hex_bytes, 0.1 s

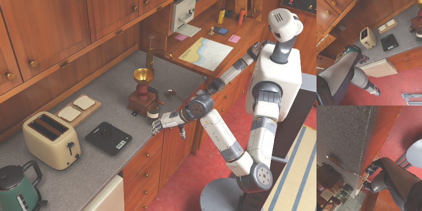R 273 1266 1467, -82 -6 -57, -15 98 10, 26, tips 15 26 124, 24 67 125, 7 67 126, -10 41 66, -22 40 59. L 93 884 830, 0 100 0, 95 0 -30, 96, tips 15 12 123, 21 -106 124, 4 -106 125, -13 -107 122, -28 -104 102. Base. Camera 1261, 4 66 75, 100 -5 0

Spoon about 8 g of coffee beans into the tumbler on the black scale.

7FD80883E800800800BB3800800800800800800800800800800800800800800800800800800800800800000800800800800800800800800800800800800800800800800800800
